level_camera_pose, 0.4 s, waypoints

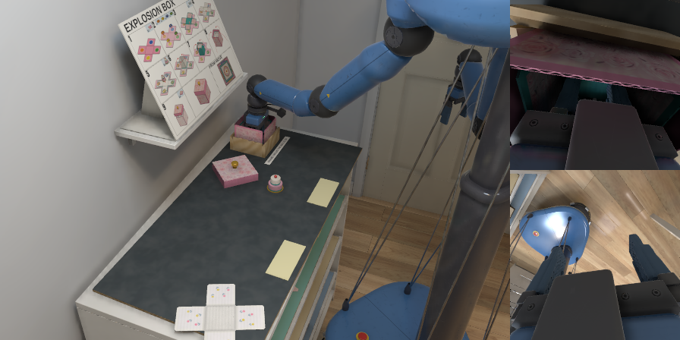R 742 915 1643, 0 100 0, 84 0 54, 94. L 16 987 1577, 0 100 0, 41 0 91, 40. Base. Camera 1881, 1 58 82, 100 -1 0
R686729661500600500584500554094 L504747644500600500541500591040 B500500500

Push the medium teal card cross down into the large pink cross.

R685729661 L504739644499600501541500591040
